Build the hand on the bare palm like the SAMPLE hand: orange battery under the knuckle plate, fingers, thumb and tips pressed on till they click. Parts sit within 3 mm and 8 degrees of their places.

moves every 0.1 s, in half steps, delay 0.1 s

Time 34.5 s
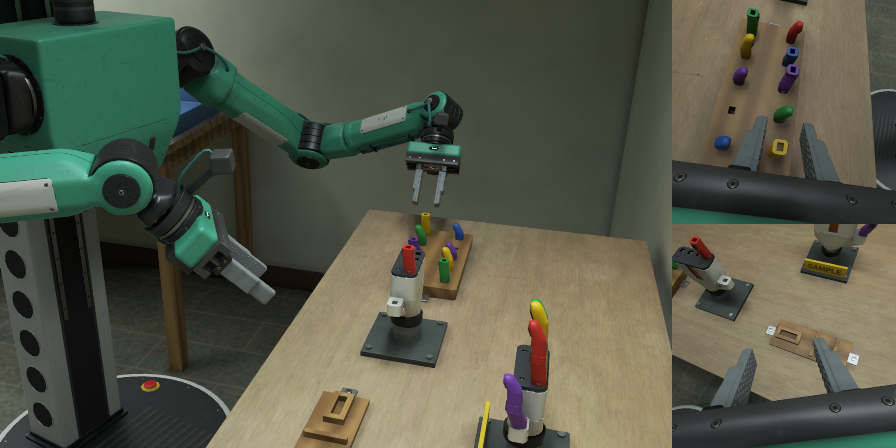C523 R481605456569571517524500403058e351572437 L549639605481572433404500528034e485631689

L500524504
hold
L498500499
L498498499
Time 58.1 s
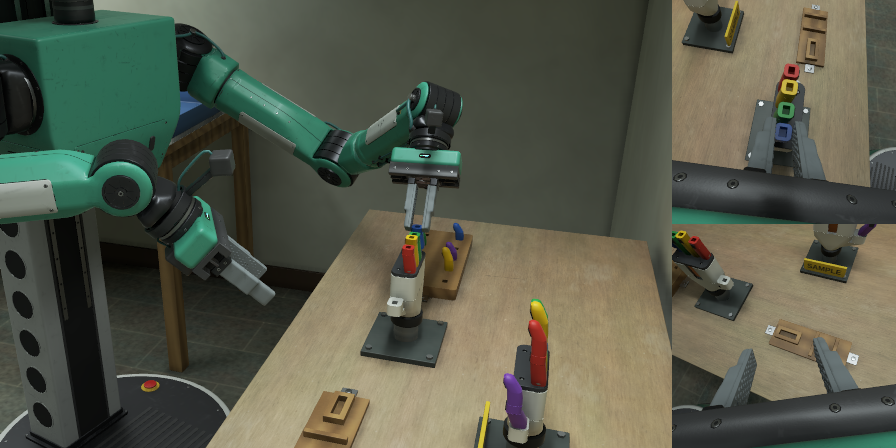C523 R481605456569571517524500403058e350571437 L534614518483574435404503528017e504619626

hold
hold
L499508502
L500516504
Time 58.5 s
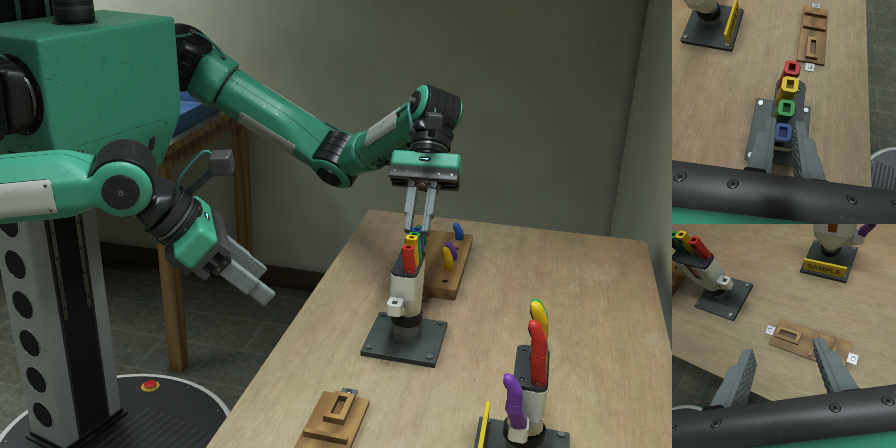C523 R481605456569571517524500403058e350571437 L534615518483574435404503528017e504619626

L500520504
L500520504e493514496
L501526503503500499500
L501530503
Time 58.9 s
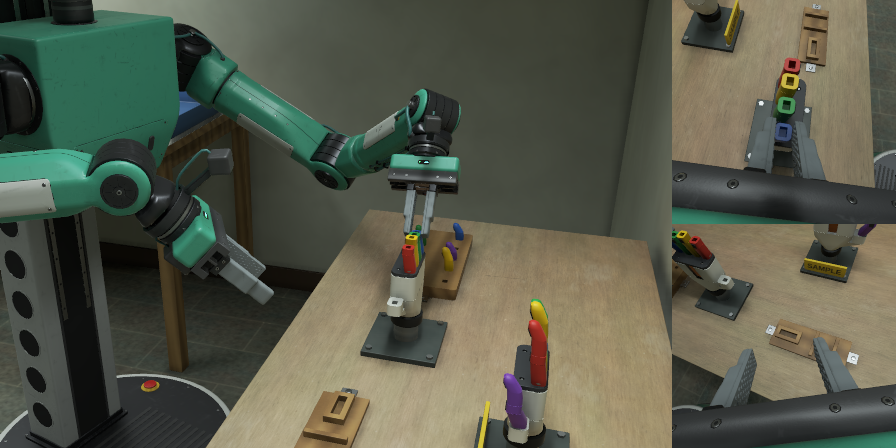C523 R481605456569570517524500403058e351572437 L534616518484572433404504527017e503621626

L501530503
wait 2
L501522503
L501514503
L501504503
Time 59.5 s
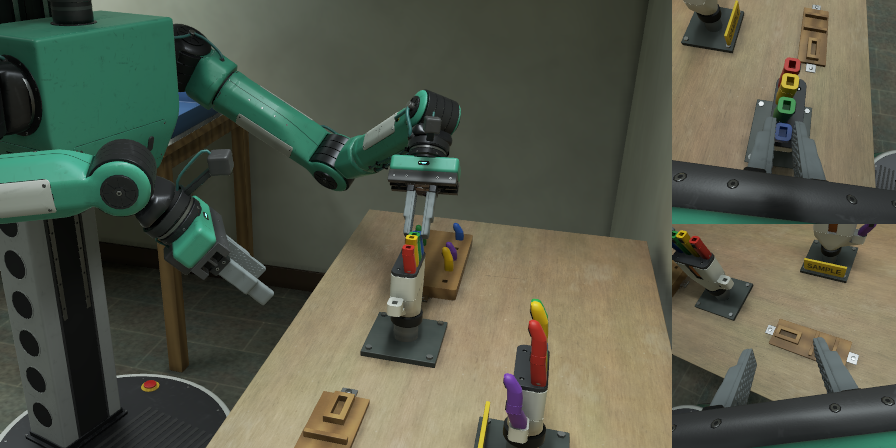C523 R481605456569571517524500403058e351572437 L534616518483573433404503528017e503621626

L501496503
L500494504
hold
hold
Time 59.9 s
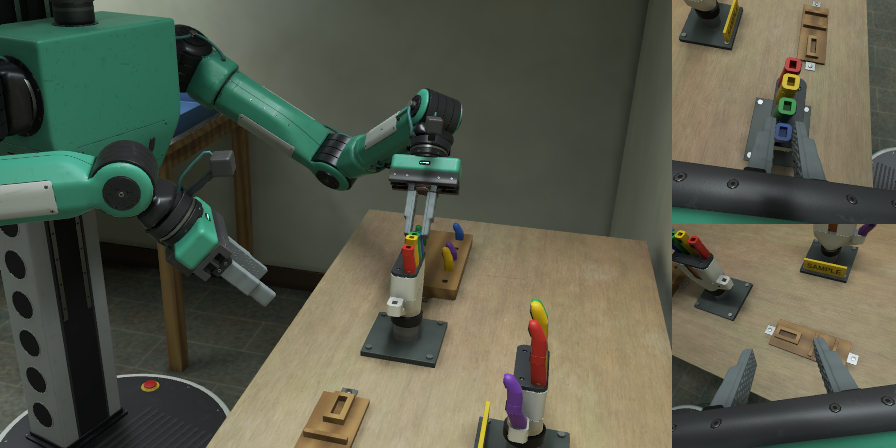C523 R482605456569571517524500403058e351572437 L534616518483574434404502528017e504620626

L498496504500500500500
hold
hold
hold
L498496504500500500517
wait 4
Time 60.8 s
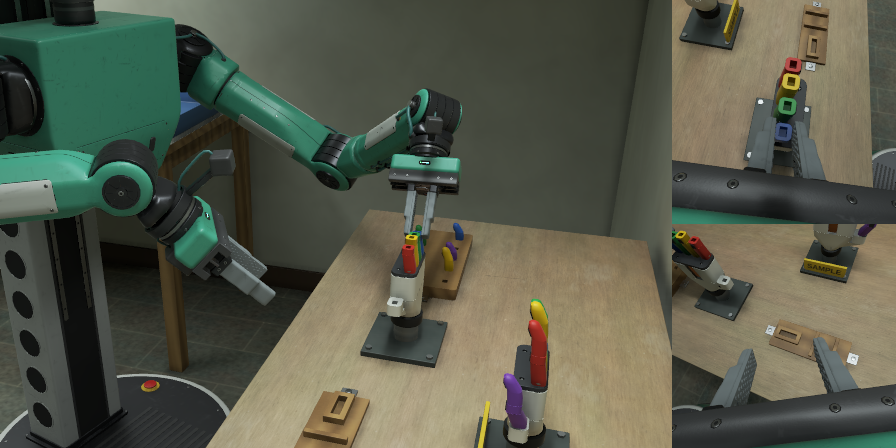C523 R481605456569571517524500403058e350572437 L534616518483573434404502527017e503620626

hold
L501494507
L506480519501500498500
L509470534501498498500
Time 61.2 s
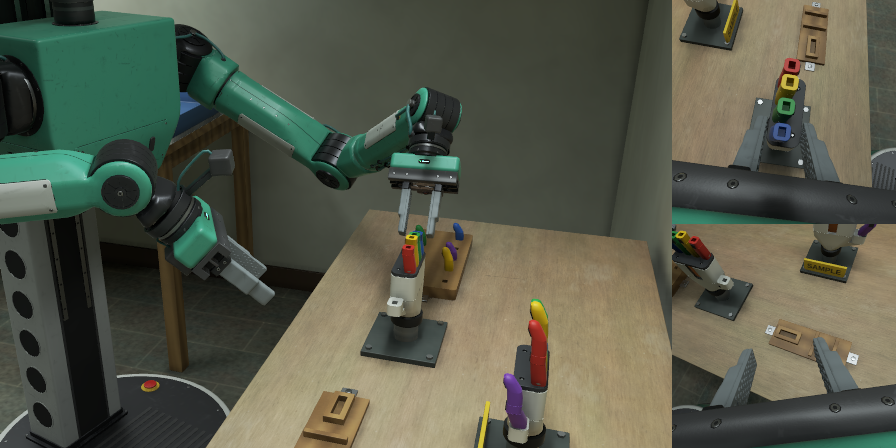C523 R481605456569571517524500403058e350572437 L534615519483574435404502527034e504619627

L509472550500492500500
L508486557500480500500
L509504555500464500500
L508518552500452500500e481540553
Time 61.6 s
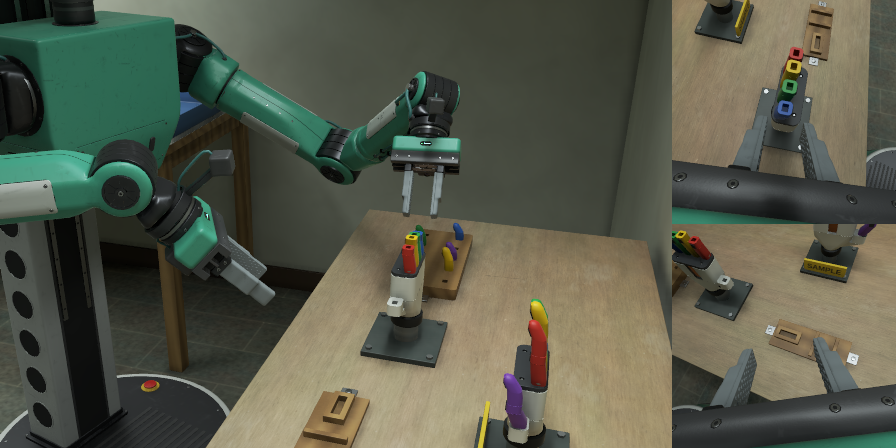C523 R481605456569571517524500403058e350572437 L536611529491574433401503517034e505621636

L507526558499446502500e475544555
L507528563499446502500e472542557
L510530566500446500500e471538555
L509530568500446500500
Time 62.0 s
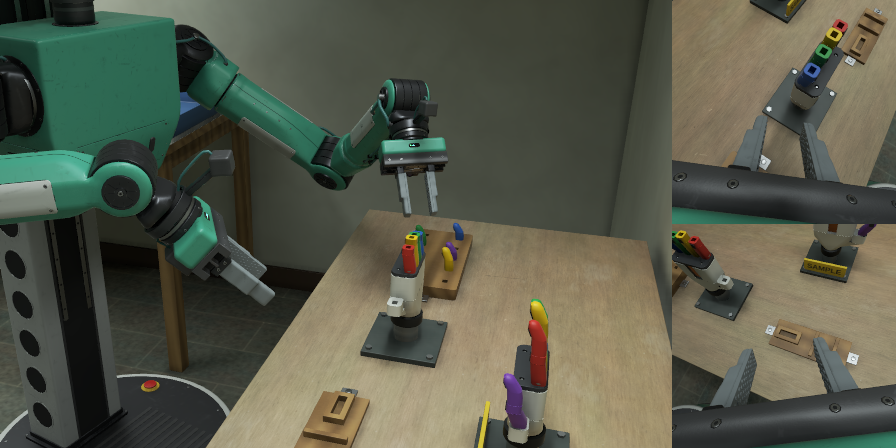C523 R481605456569570517524500403058e350572437 L539617543520574435404502472034e499630649

L507530567500448500500
L507530567500446500500
L504532568499446502500
L504532570499446502500
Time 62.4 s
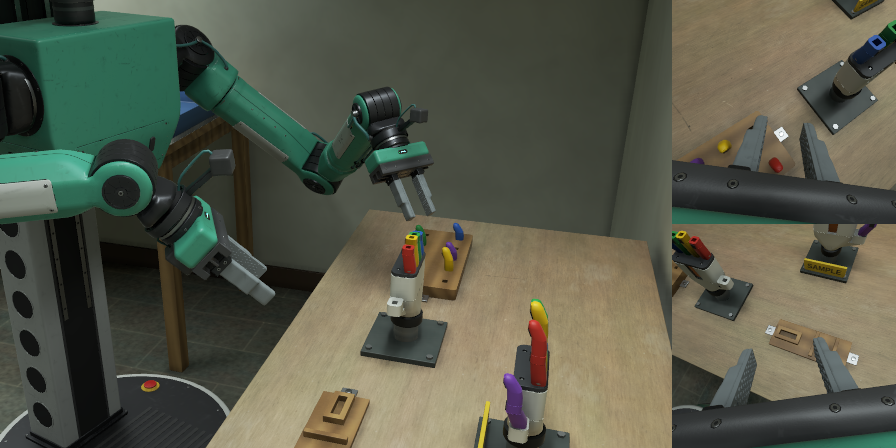C523 R481605456569571517524500403058e351572437 L540623555541574446419501441034e492637659

L505530571500446500500
L505530571502446501500e484510530
L504530570502448501500e499490540
L502528564500452500500e509478543
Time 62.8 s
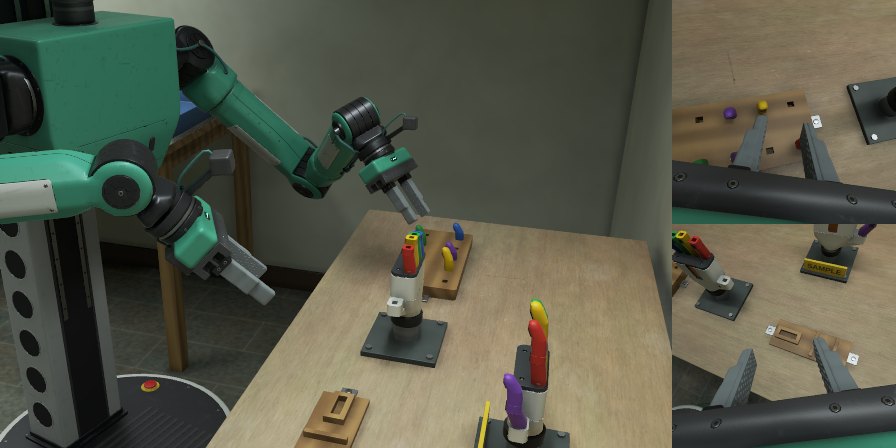C523 R481605456569571517524500403058e351572437 L542630570558574466449500414034e489639666

L501522553500462500500e511476535
L499512536500474500500e511480522
L500504518e507488508
L498502504499496502500e503496499
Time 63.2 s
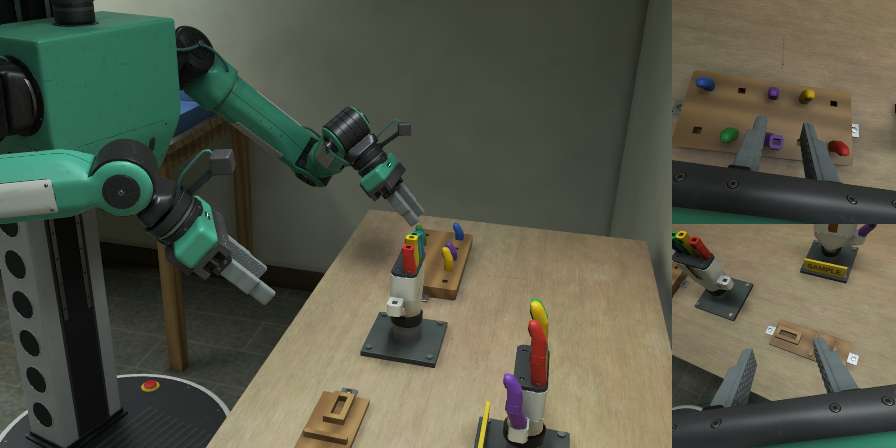C523 R481605456569571517524500403058e351572437 L542635580565574481471500404034e490635672

Le502500496
L499498502
L499504502
L499522502500502500500e503490515
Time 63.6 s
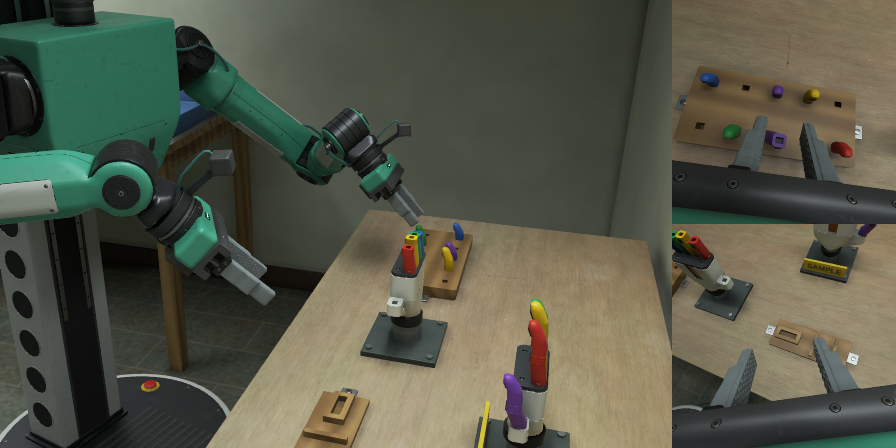C523 R481605456569571517524500403058e351572437 L542635580564574481472500404034e490635672

L497538501e503486524
L499540502e497494519
L497534501
L497528501
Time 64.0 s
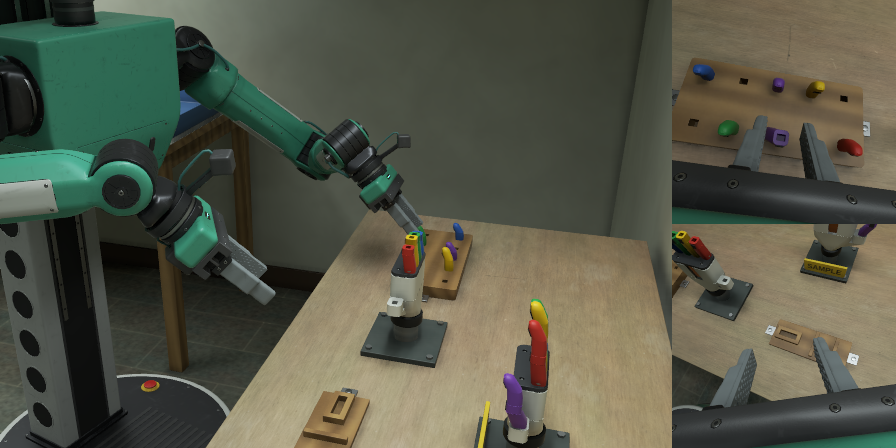C523 R481605456569571517524500403058e351572437 L542642580564574481471500404034e490634676

L499520502
L499508502
hold
hold
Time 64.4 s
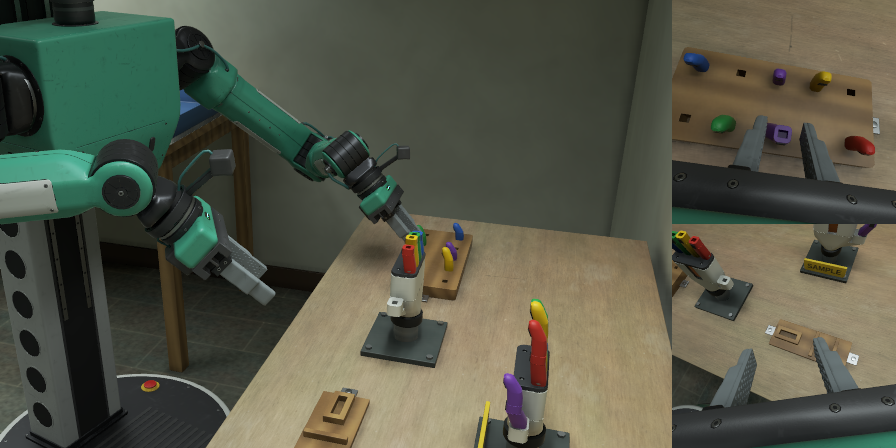C523 R481605456569571517524500403058e351572437 L542646580564574481471500404034e489634677

L499498502500500500466
hold
hold
hold
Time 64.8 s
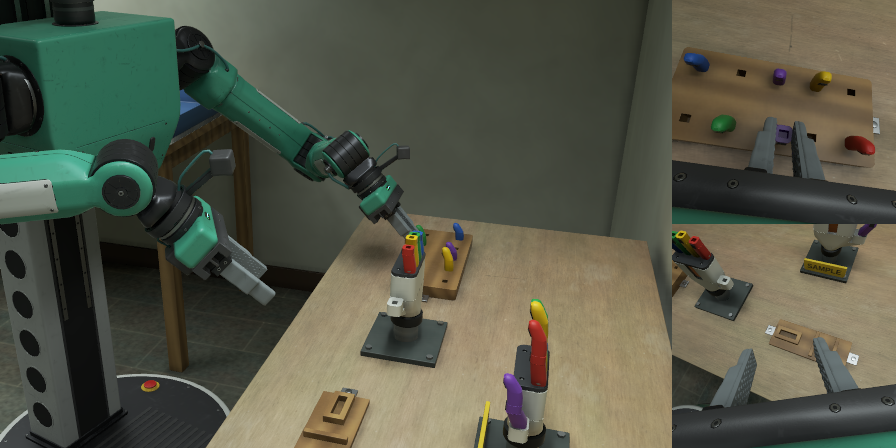C523 R481605456569571517524500403058e351572437 L542646580564574481471500404016e489634677

L499492502
L499474502
L497450501e522478493
L498426499e540454497
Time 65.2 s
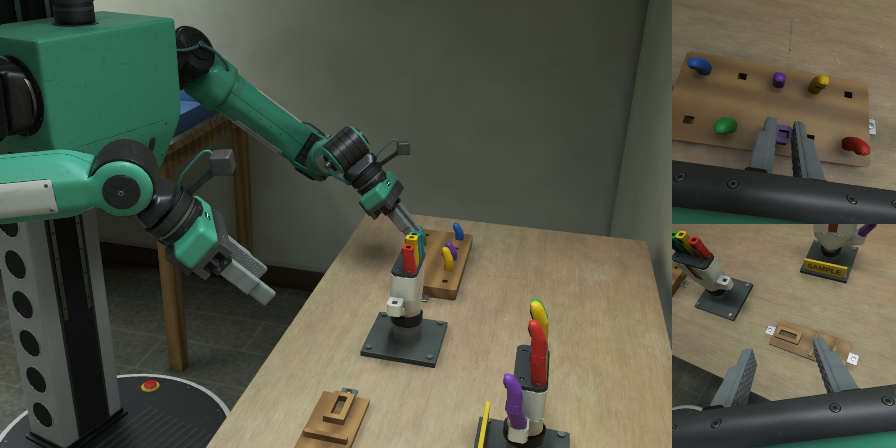C523 R481605456569571517524500403058e351572437 L542641580564574481471500404016e491632676

L495412493e557432492
L487408477e566420478
L478418456e566420458
L467444430e559430436
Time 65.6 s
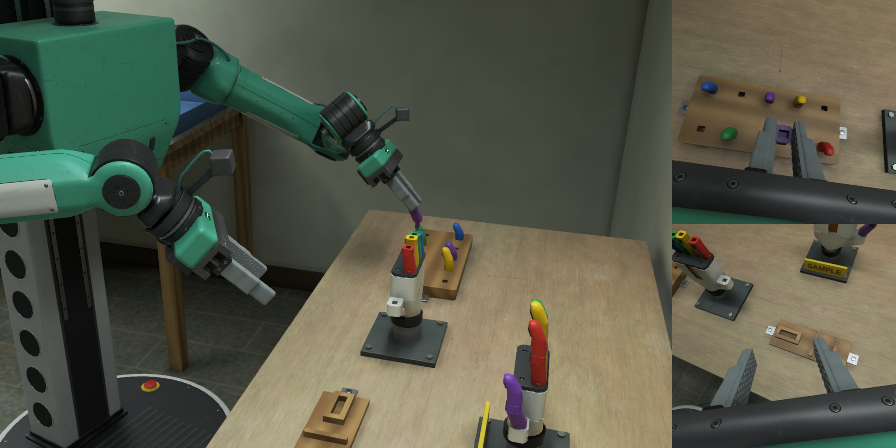C523 R481605456569571517524500403058e351572437 L539623575564574481471500404016e504616671

L459470415e550438423
L456484408e543440414
L454490408e536438411
L454492408498500499500e531432408
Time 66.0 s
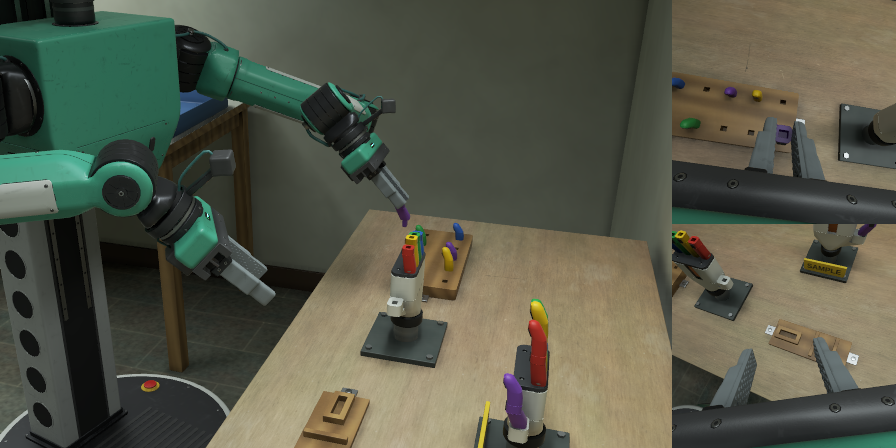C523 R481605456569571517524500403058e351572437 L530619555564574481472501404016e513603653

L454492408e524428404
L454492408e516428402
L459492408e507430402
L465494404e497436399
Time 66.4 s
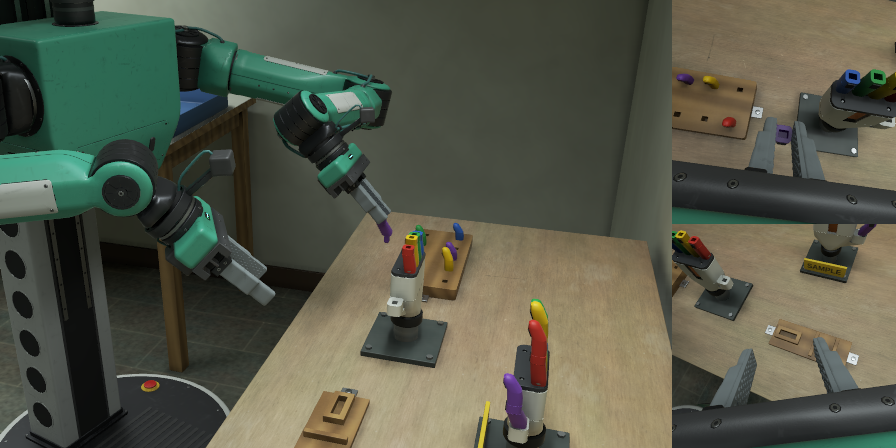C523 R481605456569571517524500403058e351572437 L520618532565574482472501404016e517587632

L472496404e488444399
L480500401e479470403
L485502401
L486502402
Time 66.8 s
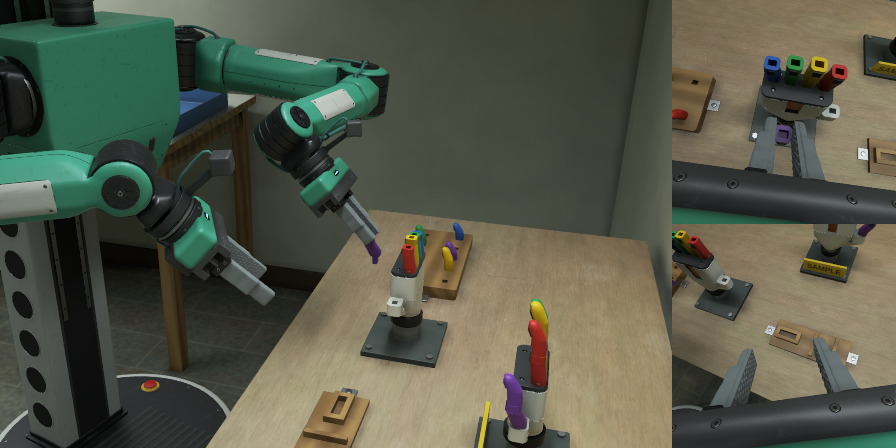C523 R481605456569571517524500403058e351572437 L516618510564574482472501404016e513579611

L488500412
L489498431
L493498453
L497498480
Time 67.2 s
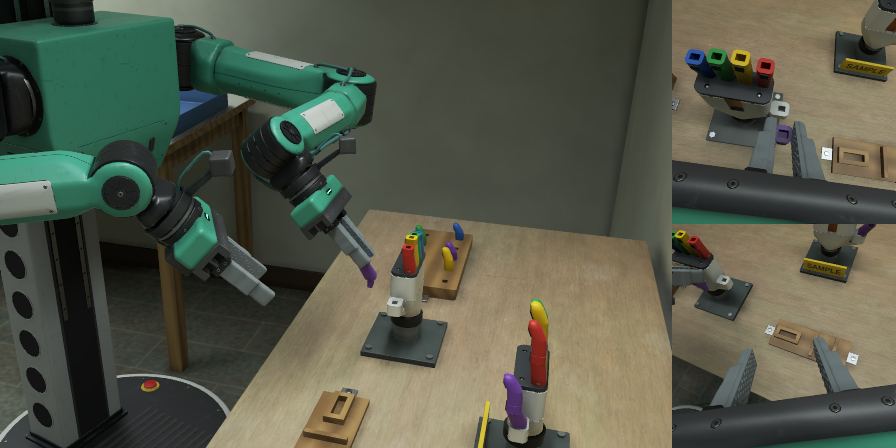C523 R481605456569571517524500403058e351572437 L514618497564574482472500404016e506579596

hold
hold
L521500500
L540504494499500502500
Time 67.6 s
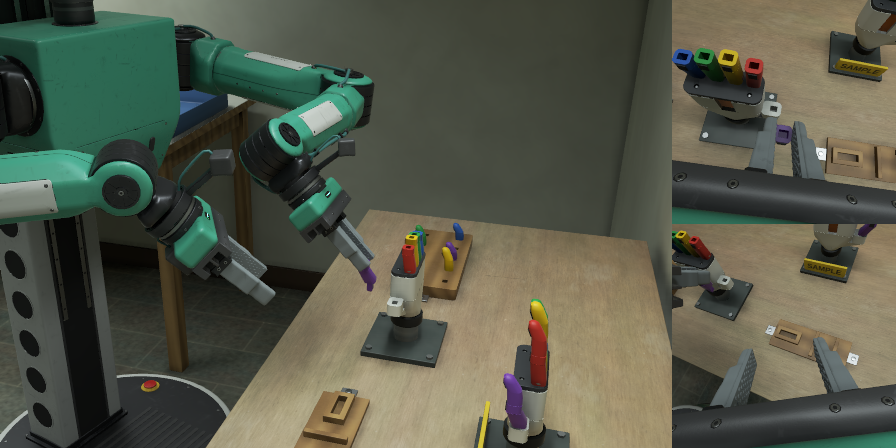C523 R481605456569571517524500403058e351572437 L515618496564574481472500404016e506579596

L543506491
L537508495
L522506498
L508506502
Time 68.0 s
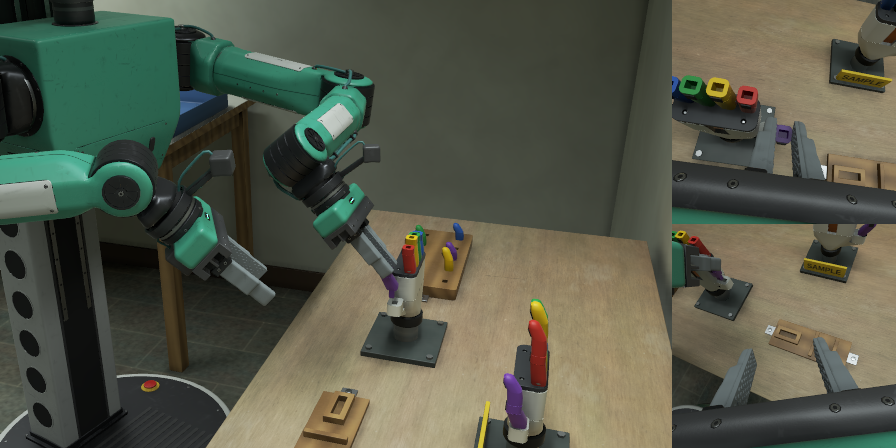C523 R481605456569571517524500403058e351572437 L523620494564575481472500404016e506580596

L501508503
L499510502
L499512502
L498512504
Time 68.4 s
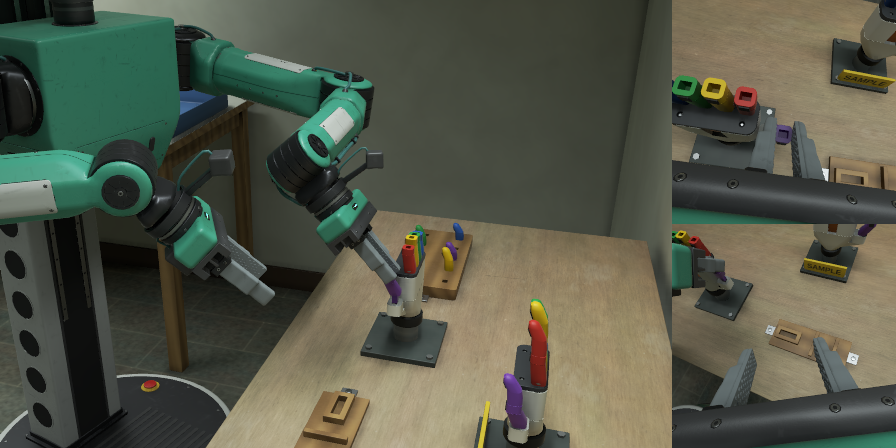C523 R481605456569571517524500403058e350572437 L523623494564575481472499404016e506581596

L500508504
L500502504
hold
L500498504500500500500
L500498504
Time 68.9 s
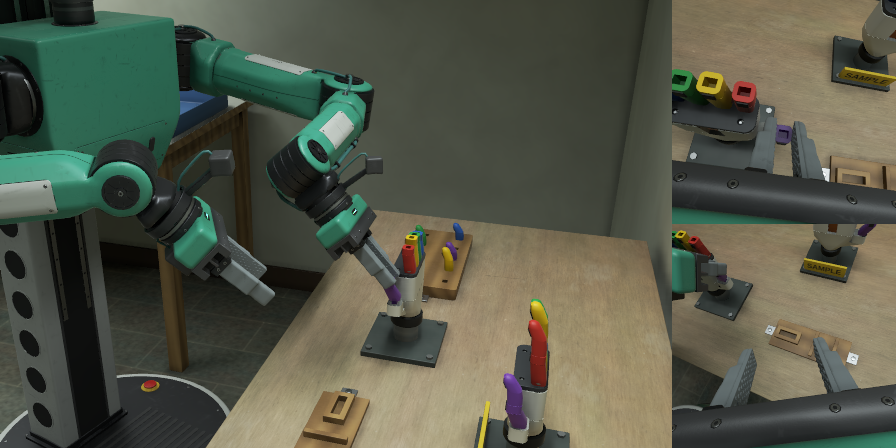C523 R481605456569571517524500403058e351572437 L523624494563575480471499404016e506582597

L500506504
L500516504
L501518503
L500518504
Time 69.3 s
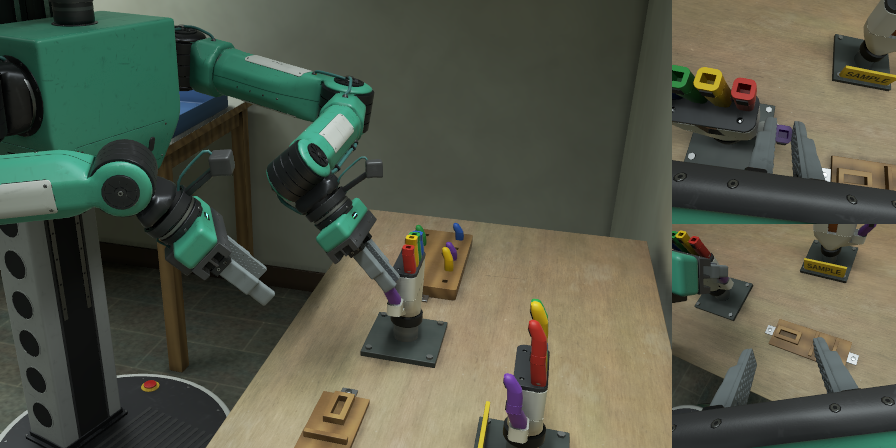C523 R481605456569570517524500403058e351572437 L523626494564574480471499404016e506583597

L501524503
L501528503
hold
L500528504
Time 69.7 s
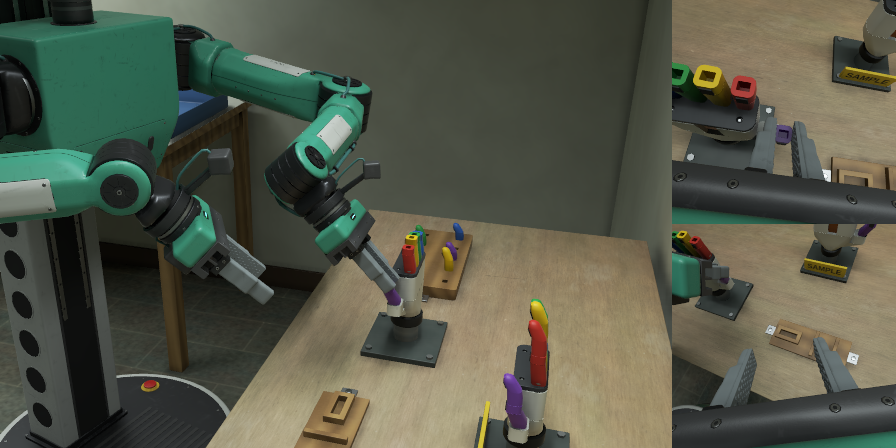C523 R481605456569570517524500403058e351572437 L523626494565573480471499404016e506583596

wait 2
L500520504
L500514504
L500504504
L500496504
L500494504
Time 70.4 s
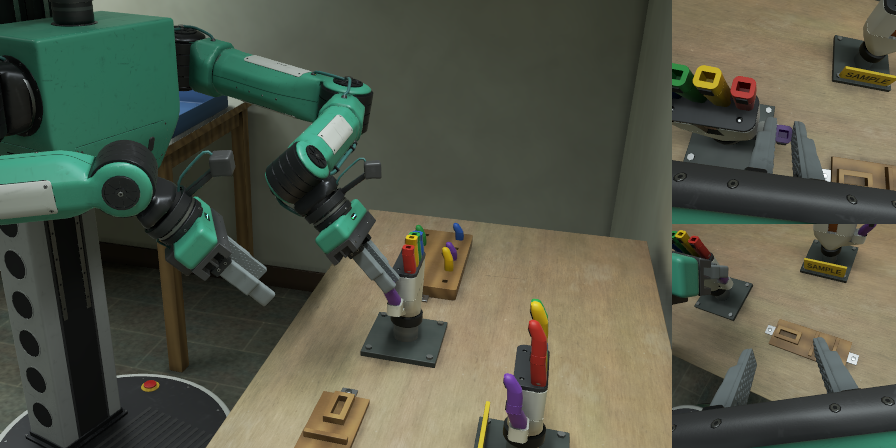C523 R481605456569571517524500403058e351572437 L523626494564574480471499404016e506583597

hold
hold
hold
L498498504500500500500
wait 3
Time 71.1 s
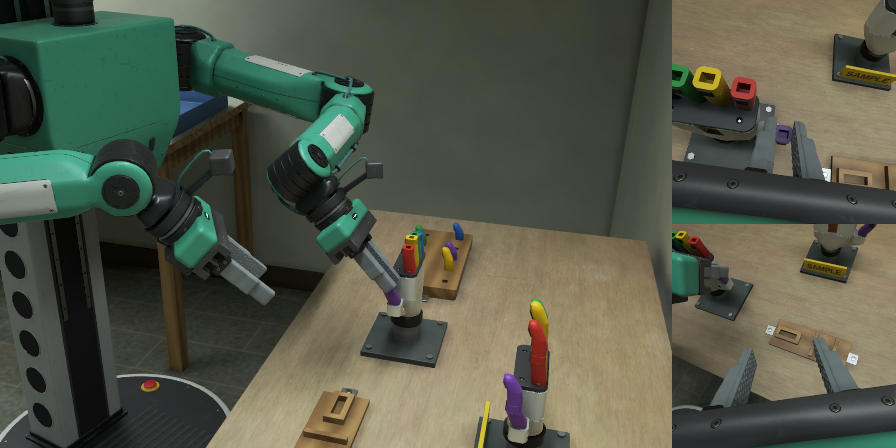C523 R481605456569571517524500403058e350572437 L523626494564575480471499404016e506583597

L498498504500500500518
hold
hold
hold
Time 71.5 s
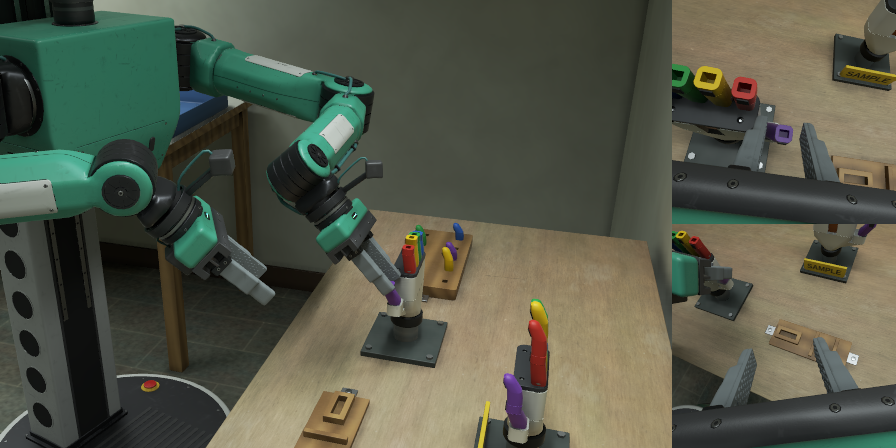C523 R481605456569571517524500403058e351572437 L523626494564575480471499404034e506583597

L499496502
L490484506
L479468514
L476462537
L479464566502500501500
